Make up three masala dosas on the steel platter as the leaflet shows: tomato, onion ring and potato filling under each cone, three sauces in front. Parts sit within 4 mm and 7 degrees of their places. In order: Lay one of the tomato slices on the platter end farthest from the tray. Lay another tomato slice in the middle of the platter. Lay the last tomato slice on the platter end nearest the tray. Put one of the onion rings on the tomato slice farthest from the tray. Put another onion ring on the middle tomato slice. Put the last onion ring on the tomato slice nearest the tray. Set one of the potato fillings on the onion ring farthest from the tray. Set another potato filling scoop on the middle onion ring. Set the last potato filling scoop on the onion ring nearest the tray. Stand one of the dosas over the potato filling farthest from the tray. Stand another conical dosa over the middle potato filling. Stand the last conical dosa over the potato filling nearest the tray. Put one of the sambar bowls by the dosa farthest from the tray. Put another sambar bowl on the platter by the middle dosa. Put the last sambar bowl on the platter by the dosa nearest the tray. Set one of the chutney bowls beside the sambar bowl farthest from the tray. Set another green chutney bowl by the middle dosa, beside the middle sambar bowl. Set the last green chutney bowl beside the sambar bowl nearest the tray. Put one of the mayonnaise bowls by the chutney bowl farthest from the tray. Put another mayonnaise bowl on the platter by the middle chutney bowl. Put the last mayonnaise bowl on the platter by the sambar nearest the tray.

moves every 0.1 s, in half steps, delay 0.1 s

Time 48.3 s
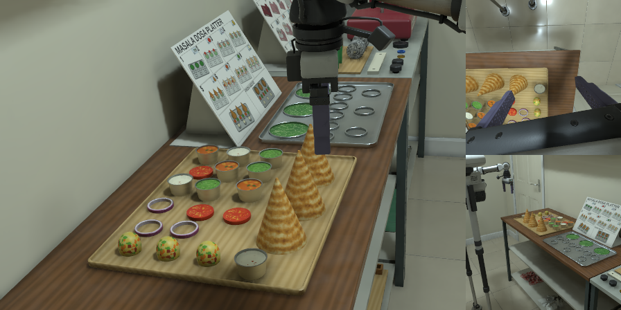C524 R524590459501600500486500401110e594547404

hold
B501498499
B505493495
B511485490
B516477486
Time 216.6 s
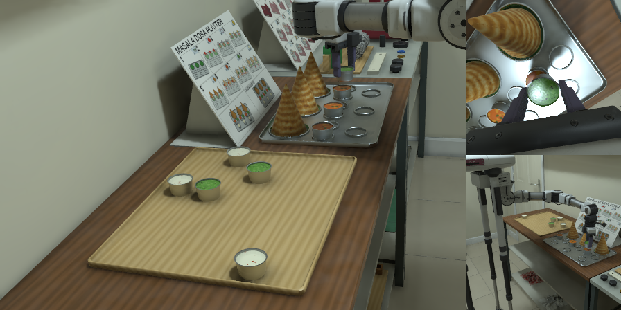C524 R572641694500600499578500562054e544579610

R511540551502514499500
R505550530502508499500
R500546515501504502500
R497536505
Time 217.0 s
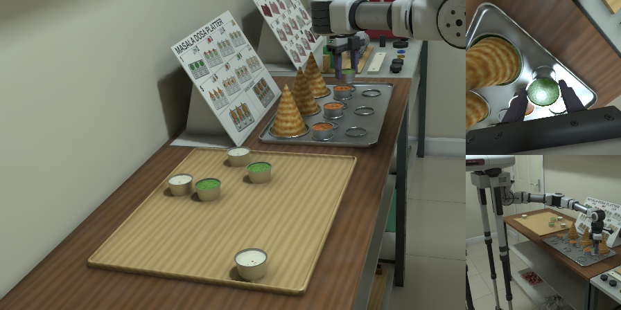C524 R574649704501600500584500555054e552583616

R501526502
R498514501
hold
hold
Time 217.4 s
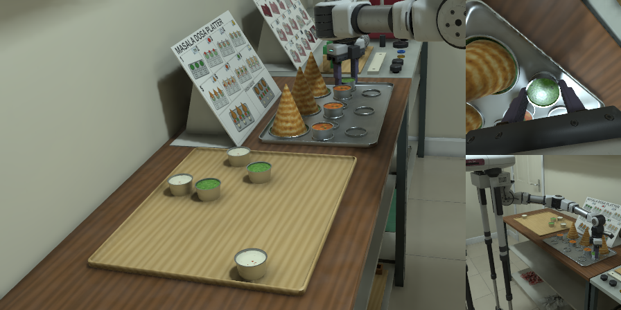C524 R574654704500600500584500555054e552585617

hold
hold
R499500498500500500512
hold
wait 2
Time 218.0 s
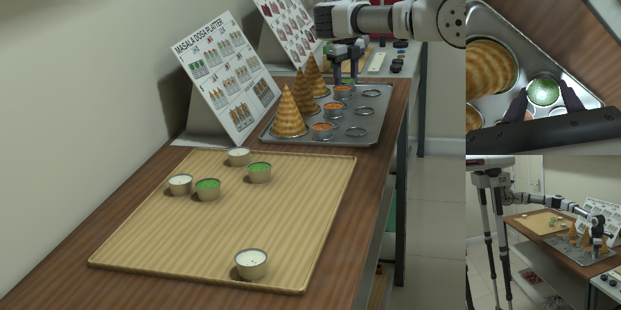C524 R574654704500600500584500555062e552585616

hold
hold
R500476500
R498450492
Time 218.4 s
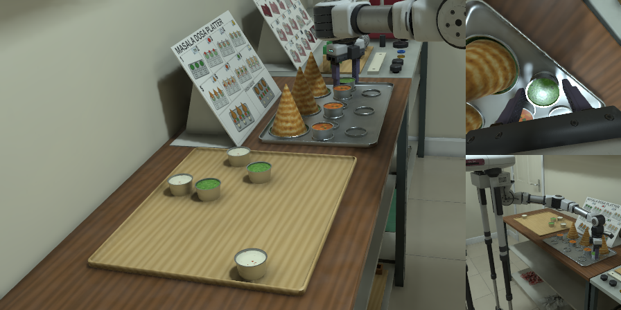C524 R574652704500600500584500555066e552584616

R490432466
R480436435
R470460409
R467486393
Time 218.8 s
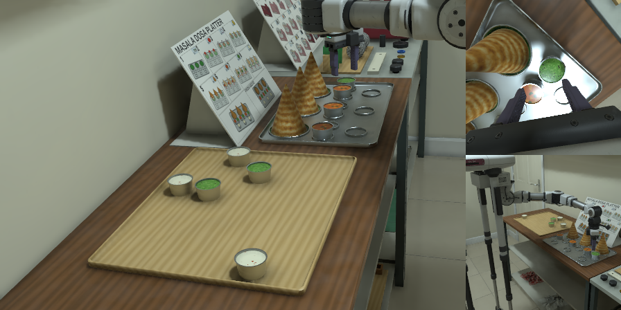C524 R570640692499600500584500555066e540578606

R466500387499500498500
R466504387
R464504388
R462504388500500500500
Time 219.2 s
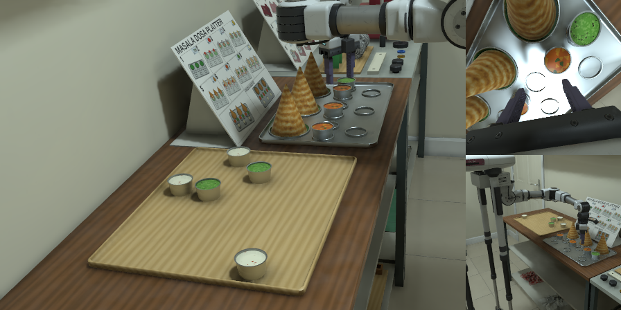C524 R563641668500600500584500555066e526577585

R460504389
R457504388e466508389
R454504391e474508387
R452504391
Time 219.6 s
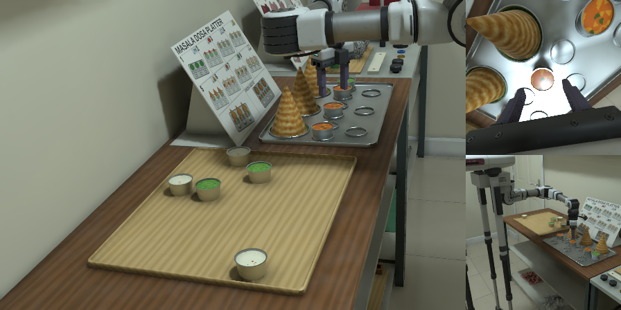C524 R554642645500600501584500555066e518578562

R451504394
R449502394
R446502397
R442502399
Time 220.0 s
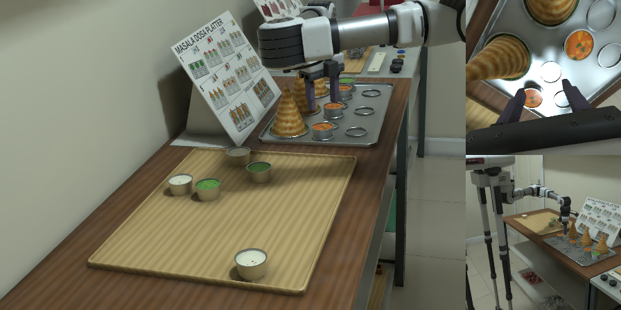C524 R543642623500600501584500555066e517576536

R440502399
R438502400e529494389
R437502402e535496395
R435502405e541500400
